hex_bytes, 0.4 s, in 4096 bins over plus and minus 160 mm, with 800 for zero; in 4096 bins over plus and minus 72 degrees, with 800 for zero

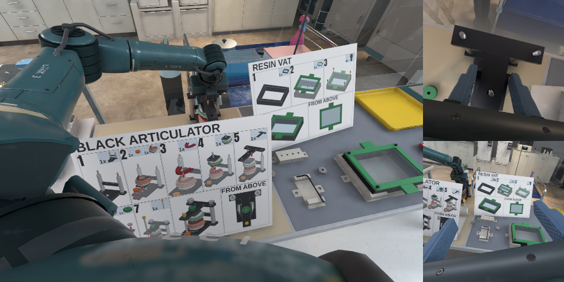R 376 144 -15, -24 18 95, 89 -35 29, 110. L -17 433 598, -9 89 44, 98 -1 22, 46. Base. Head 33 47. Camera 1408, 0 74 68, 100 0 0

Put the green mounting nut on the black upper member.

8008008008008008000008107FD7DB803803802946800800800800800
